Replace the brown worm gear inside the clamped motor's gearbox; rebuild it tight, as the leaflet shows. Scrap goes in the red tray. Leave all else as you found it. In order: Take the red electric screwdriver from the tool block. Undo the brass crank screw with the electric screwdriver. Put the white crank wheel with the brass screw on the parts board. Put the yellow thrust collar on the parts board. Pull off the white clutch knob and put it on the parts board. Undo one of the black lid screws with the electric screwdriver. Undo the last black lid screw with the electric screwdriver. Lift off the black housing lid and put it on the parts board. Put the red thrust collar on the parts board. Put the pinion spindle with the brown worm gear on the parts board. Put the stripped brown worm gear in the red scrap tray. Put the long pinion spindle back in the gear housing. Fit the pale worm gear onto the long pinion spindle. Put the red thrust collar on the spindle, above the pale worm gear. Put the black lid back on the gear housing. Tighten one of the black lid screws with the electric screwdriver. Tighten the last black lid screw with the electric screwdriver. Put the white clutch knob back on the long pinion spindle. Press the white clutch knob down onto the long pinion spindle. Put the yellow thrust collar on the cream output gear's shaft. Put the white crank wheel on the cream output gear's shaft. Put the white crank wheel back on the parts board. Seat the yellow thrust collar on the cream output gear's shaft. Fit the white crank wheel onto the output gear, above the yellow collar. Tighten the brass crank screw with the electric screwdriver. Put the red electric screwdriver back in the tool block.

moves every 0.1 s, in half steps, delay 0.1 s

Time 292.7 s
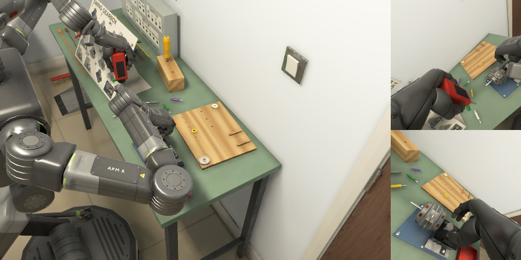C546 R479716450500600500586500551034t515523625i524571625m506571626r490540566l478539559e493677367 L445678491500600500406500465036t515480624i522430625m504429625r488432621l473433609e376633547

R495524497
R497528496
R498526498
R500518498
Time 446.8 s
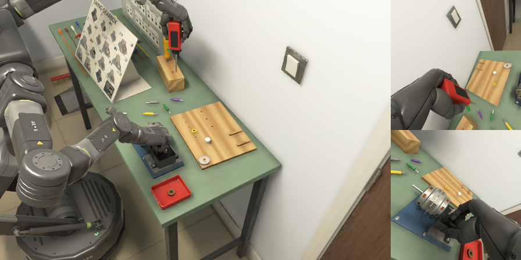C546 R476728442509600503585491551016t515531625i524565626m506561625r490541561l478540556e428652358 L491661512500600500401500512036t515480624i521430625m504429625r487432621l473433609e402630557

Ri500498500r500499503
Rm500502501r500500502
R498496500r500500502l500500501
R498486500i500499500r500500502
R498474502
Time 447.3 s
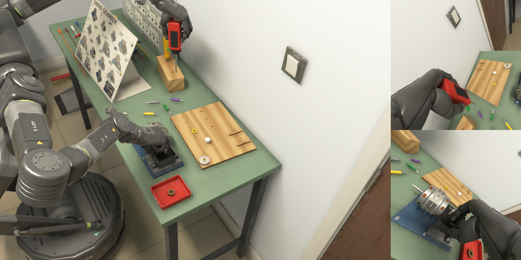C546 R476728442509600503585491551016t515532625i524562626m506562625r490539564l479539559e428652358 L491661512500600500401500512036t514480624i521430625m504429625r487432621l473433609e402630557

R497456505502500500500r500501501
R498446509505498503500m500499500
R499444525510496510500
R502452542518492519500
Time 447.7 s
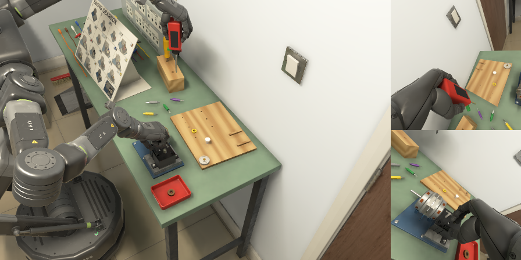C546 R476721442508600504585490551016t515532625i524562626m506563626r490540566l478539560e425650357 L492661512500600500401500512036t514480624i521430625m504429625r487432621l473433609e402630557

R503460557525490524500
R503468558527490525500
R503472560527490525500 L492500500500494500500
R503474558527490525500 L484504499500488500500
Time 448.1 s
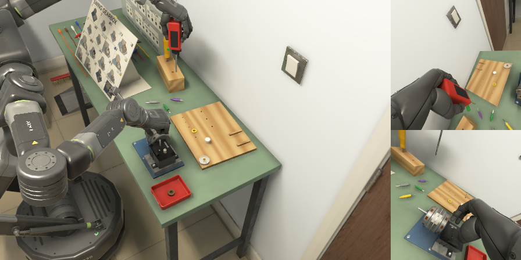C546 R476713452493598519583495555015t515532625i524562626m506562626r490540566l479539560e428652358 L492661512500600500401500512036t514480624i521430625m504429625r487432621l473433609e402630557

R503472560527490525500 L473508499500480500500
R501472561527490525500 L467512500500474500500
R501474561527490525500 L463514499500468500500
R501476559527492525500 L459518498500464500500
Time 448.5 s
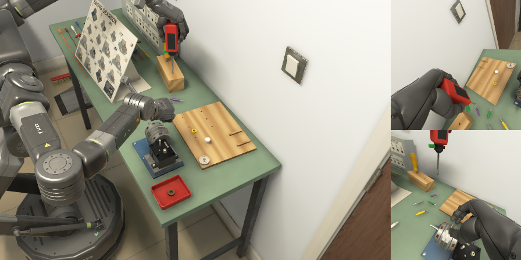C546 R476708465474590535580499561015t515532625i524562626m506562626r490540566l479539560e435658362 L488663512500600500400500500036t514480624i521430625m504429625r487432621l473433609e401629560

R501476559527492525500 L457518498500462500500
R501474561527490525500 L455520498500460500500e493478495
R501474561527490525500 L457518498500460500500
R501474561525490526500e535532536 L457518496500460500500
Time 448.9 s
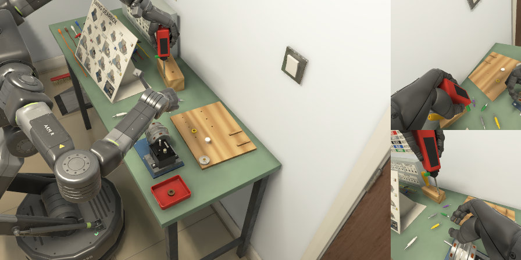C546 R476703477457576548575502566015t515532625i524562626m506562626r490540566l479539560e442664368 L480668511500600500403500475036t514480624i521430625m504429625r487432621l473433609e399626561

R499476557525490526500e534528538 L457520496500462500500
R498474555527490523500 L457518496502462500500
R494474552527490525500 L457518498500462502500
R491472549527492525500 L457520496500462502500e509504484
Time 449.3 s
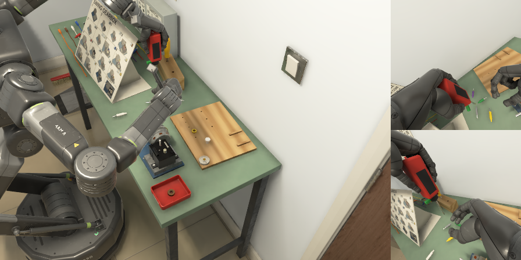C546 R476697489441558556570502571015t515532625i524562626m506562626r490540566l479539560e449671376 L472672511501600500413501450036t514480624i521430625m504429625r487432621l473433609e398623559

R488472543525492524500 L459518498500464502500e516520487
R487474537523492522500 L461516497500466500500
R485478529520492519500 L467514498500472500500
R486480523515494514500 L473510499500478500500
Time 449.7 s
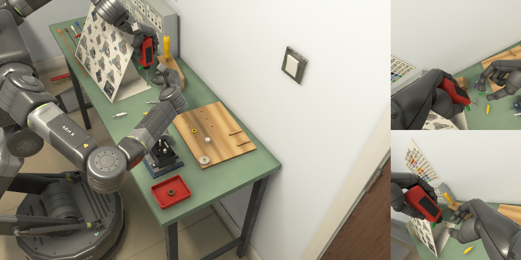C546 R474692497429537560565501576015t515532625i524562626m506562626r490540566l479539560e453678383 L465677510500600500428500430036t514480624i521430625m504429625r487432621l473433609e400626557

R488486514510496508500 L481506497500486502500
R492490510507498505500 L487502498500490502500
R495496505503500504500
hold
